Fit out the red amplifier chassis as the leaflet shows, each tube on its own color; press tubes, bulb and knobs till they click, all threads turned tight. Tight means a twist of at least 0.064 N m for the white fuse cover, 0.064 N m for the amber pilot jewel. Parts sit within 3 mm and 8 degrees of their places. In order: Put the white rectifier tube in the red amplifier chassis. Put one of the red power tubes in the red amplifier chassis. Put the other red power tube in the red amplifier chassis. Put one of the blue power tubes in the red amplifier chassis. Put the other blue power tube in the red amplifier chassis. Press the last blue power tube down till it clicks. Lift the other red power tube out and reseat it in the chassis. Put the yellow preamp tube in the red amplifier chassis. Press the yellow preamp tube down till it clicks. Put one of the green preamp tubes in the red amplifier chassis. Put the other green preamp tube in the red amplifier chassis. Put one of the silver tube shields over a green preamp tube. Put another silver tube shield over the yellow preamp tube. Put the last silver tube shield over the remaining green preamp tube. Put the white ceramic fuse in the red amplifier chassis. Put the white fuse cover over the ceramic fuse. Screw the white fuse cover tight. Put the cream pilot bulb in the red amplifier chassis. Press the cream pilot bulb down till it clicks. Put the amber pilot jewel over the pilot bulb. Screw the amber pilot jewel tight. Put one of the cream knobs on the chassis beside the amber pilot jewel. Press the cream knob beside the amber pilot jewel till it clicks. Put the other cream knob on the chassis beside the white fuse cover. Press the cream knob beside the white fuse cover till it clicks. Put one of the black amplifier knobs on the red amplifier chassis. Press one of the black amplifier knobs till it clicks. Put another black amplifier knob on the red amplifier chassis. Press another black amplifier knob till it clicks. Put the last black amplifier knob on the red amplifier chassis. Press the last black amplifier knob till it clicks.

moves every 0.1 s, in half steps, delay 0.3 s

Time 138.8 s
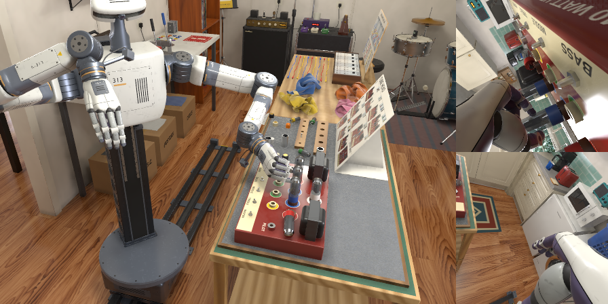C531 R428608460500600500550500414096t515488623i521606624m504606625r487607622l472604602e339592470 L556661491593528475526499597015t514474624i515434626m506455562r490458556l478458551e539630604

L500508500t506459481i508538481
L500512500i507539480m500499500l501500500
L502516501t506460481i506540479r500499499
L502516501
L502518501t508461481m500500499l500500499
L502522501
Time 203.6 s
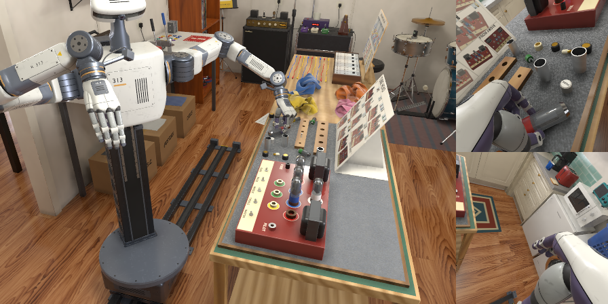C531 R428608460500600500550500414096t515488623i521606624m504606625r487607622l472604602e339592470 L561683614480597486443500582014t515474624i515434625m507455563r490458556l478459551e494608682

Lt501485496i502513497m500500499r500499500l500499499
Lt500493499i501506499
Lt500501500i500500499m500500501r500501500l500500501
Lt500503500i500498500m500500501r500501500l500501501
Lt500504500i500496500
Lt500506500i500493500m500501503r500501502l500500501
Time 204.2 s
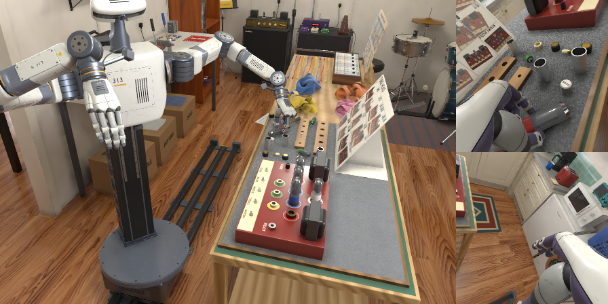C531 R428608460500600500550500414096t515488623i521606624m504606625r487607622l472604602e339592470 L561683614480597486443500582014t515474624i515433626m507455563r490457556l478458551e494608682

Lm500501506r500501504
Lt500503500i500497500m500500506l501502505
Lt501500500m500500506r500500506l501501504
Lm500500505
Lr500500504l500500502
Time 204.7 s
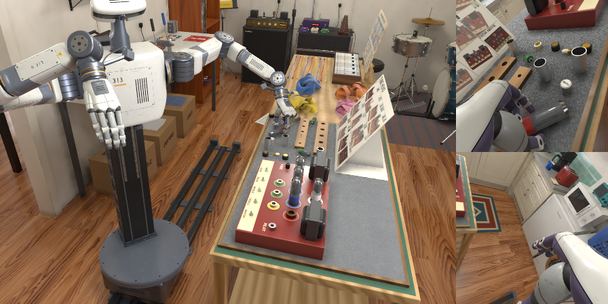C531 R428608460500600500550500414096t515488623i521606624m504606625r487607622l472604602e339592470 L561683615480597486443500582024t514480624i515426625m507456567r490459558l477459552e494608682

L500498500
Lr500500502l500500502
Lr500500501
Ll501500501
L500486500
